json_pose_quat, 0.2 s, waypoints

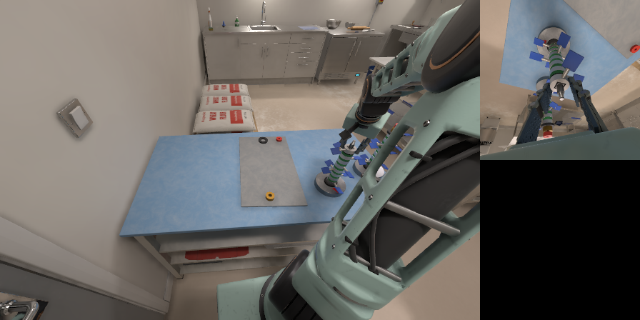R 441 -363 249, 27 -33 -90, 77 64 0, 41. Base. Camera 1 123 680, 70 -10 -71, -15 -99 0
{"arm": {"position": [0.441, -0.363, 0.249], "rotation": [0.198, 0.417, 0.882, -0.093], "gripper": 0.041}, "base": [0.000, 0.000, 0.000]}

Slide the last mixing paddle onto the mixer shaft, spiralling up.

{"arm": {"position": [0.441, -0.362, 0.244], "rotation": [0.198, 0.417, 0.883, -0.091], "gripper": 0.031}}
